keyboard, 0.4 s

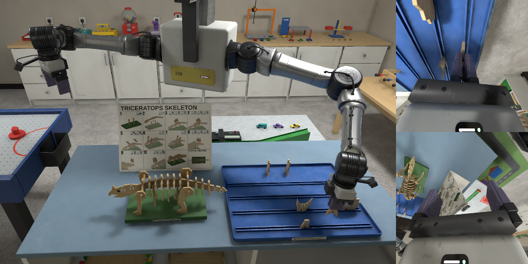R -514 394 935, 0 100 0, -73 0 69, 94. L 473 705 652, 1 100 0, -12 0 -99, 5. Base. Camera 813, 0 53 84, 100 0 0

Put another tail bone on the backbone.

L> a81 r16 w19 e16 x5
